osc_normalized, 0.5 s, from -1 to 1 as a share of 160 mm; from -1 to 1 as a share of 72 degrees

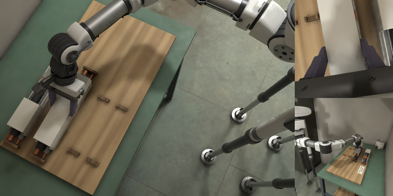R 664 513 101, -10 49 -86, 98 20 0, 59. Base. Camera 314 538 961, 18 -23 -96, -79 -62 0

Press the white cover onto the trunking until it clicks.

[0.068, 0.009, -0.097, 0.000, 0.000, 0.007, 0.04, 0.000, 0.000, 0.000]
